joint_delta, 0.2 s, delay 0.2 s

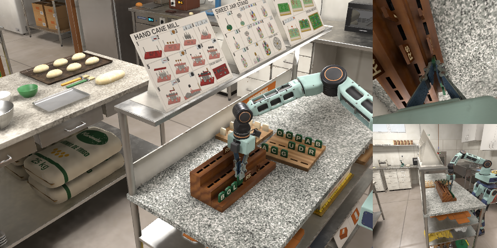R joints 27 67 65 85 -63 68 -39, 590 104 92, 0 1 -100, -100 5 0, 8. Torso joints 435. Base. Camera -120 1228 1046, 58 -66 -48, -76 -65 -4

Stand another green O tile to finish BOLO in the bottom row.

R500502497502498497502492 B500500500
